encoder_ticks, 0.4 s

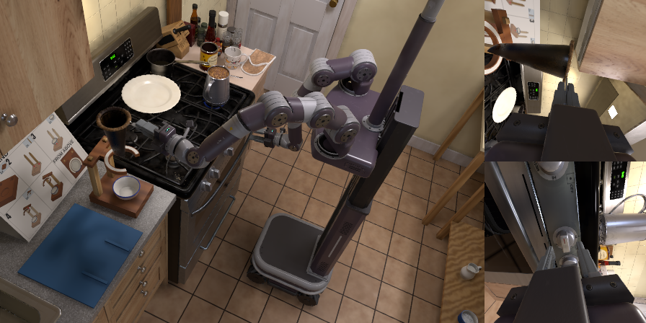R joints -23 109 43 42 23 -91 -85, 431 -126 854, 98 -1 -20, 20 2 98, 44. L joints 44 53 10 67 -64 -63 134, 654 506 1357, 99 -17 -1, 2 2 100, 6. Torso joints 956. Base. Camera 110 1329 2355, 15 -64 -76, -92 -37 13
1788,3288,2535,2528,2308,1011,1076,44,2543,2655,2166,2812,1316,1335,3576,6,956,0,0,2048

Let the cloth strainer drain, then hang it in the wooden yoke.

1788,3288,2535,2528,2308,1012,1076,44,2535,2708,2219,2817,1390,1306,3453,0,956,0,0,2048
